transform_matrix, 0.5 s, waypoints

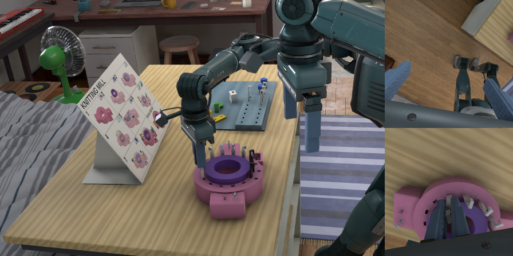R 532 -69 108, 1 0 -100, 25 -97 0, 8. L 387 331 388, 0 0 -100, 0 -100 0, 110. Base. Camera 608 1077 800, -5 -89 -46, -99 11 -10
right matrix: 0.968 0.249 0.009 0.532 0.249 -0.968 -0.003 -0.069 0.008 0.005 -1.000 0.108; gripper: 0.008
left matrix: 1.000 0.000 0.000 0.387 0.000 -1.000 0.000 0.331 0.000 0.000 -1.000 0.388; gripper: 0.110
base: 0.000 0.000 0.000

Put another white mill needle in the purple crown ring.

right matrix: 0.968 0.250 0.009 0.531 0.250 -0.968 -0.002 -0.069 0.008 0.005 -1.000 0.098; gripper: 0.005
